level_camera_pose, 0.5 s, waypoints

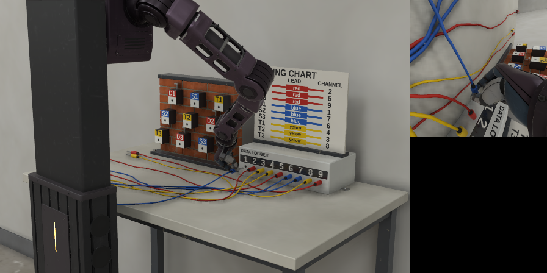R 94 522 1871, 58 74 32, -69 25 68, 2, tips 13 29 104, 13 50 105, 6 38 52, -9 36 47, -18 35 43. Base. Camera 561, 0 22 98, 100 0 0
R524631718558574532431525568002t500500500i500500500m500500500r500500500l500500500 B500500500

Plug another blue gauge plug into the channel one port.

R524631719556575536426526562000t501513495i502488496
